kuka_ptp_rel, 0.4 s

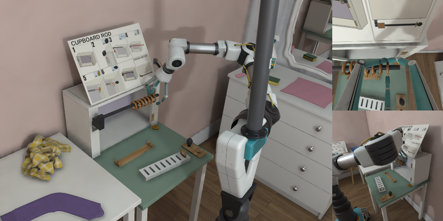R joints 123 54 -107 102 -97 73 -4, 656 -233 259, 50 -3 -87, -53 -80 -27, 37, tips 0 -6 200, 6 4 200, -53 31 199. Torso joints 266. Base. Camera -282 939 1133, 49 -68 -54, -79 -61 7

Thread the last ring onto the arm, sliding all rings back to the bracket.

PTP_REL {A1 2.15, A2 0.40, A3 1.32, A4 0.20, A5 3.58, A6 3.79, A7 -0.88}
GRIP(36.6)
